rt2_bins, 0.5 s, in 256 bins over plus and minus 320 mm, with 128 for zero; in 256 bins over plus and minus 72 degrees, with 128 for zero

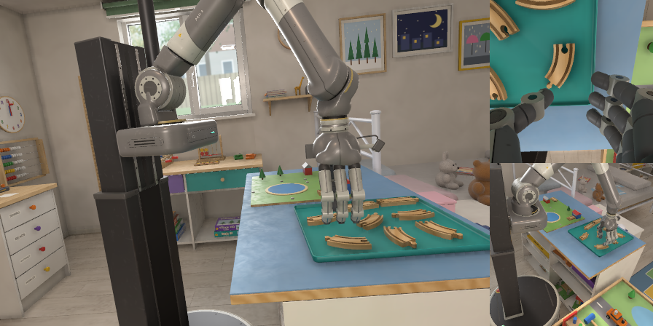R 555 -107 885, -1 0 -100, 20 -98 0, 49, tips 0 -37 175, 30 35 178, 0 35 178, -30 35 178. Base. Camera 591 -783 1121, -34 92 -17, 94 33 -10

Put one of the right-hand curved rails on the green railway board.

0 136 139 116 128 128 100 172 128 128 128 128 128 128 128 128 128 128 128 128 128 128 128
